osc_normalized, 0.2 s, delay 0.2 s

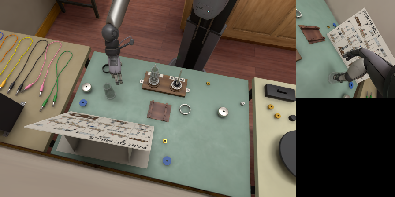R 639 -173 175, -1 1 -100, 81 59 0, 57, tips 12 4 104, 20 74 106, 5 74 105, -8 34 56. Base. Camera 943 168 897, -35 -21 -91, -54 84 2

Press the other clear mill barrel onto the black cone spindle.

[0.070, -0.058, -0.033, 0.001, -0.002, -0.006, -0.43, 0.000, 0.000, 0.000, 0.000, 0.000, 0.000, 0.000, 0.000, 0.000, 0.000, 0.000, 0.000, 0.000, 0.000, 0.000]
